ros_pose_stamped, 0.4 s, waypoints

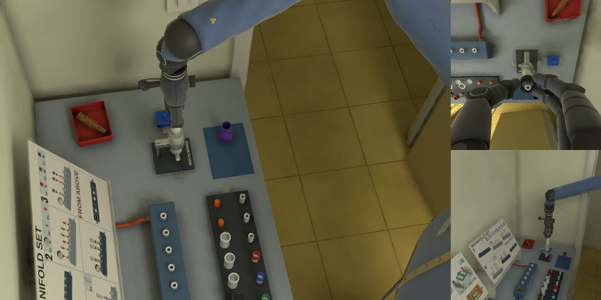R 852 -96 1040, 0 0 -100, 56 -83 0, 21, tips 0 -21 176, 15 21 178, -15 24 178. Base. Camera 364 720 2558, 19 -45 -87, -88 -47 5
pose: {position: {x: 0.8521, y: -0.0959, z: 1.0405}, orientation: {x: 0.956, y: 0.294, z: -0.002, w: 0.001}}
gripper: {position: 0.0210}
thumb: {thumb_x: 0.0000, thumb_y: -0.0208, thumb_z: 0.1756}
index: {index_x: 0.0152, index_y: 0.0215, index_z: 0.1775}
middle: {middle_x: -0.0152, middle_y: 0.0240, middle_z: 0.1776}
base: {forward: 0.0000, left: 0.0000, turn_left: 0.000}

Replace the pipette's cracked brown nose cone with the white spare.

pose: {position: {x: 0.8535, y: -0.0958, z: 0.9804}, orientation: {x: 0.956, y: 0.294, z: -0.001, w: 0.001}}
gripper: {position: 0.0062}
thumb: {thumb_x: 0.0000, thumb_y: 0.0066, thumb_z: 0.1627}
index: {index_x: 0.0152, index_y: -0.0005, index_z: 0.1690}
middle: {middle_x: -0.0152, middle_y: 0.0001, middle_z: 0.1687}
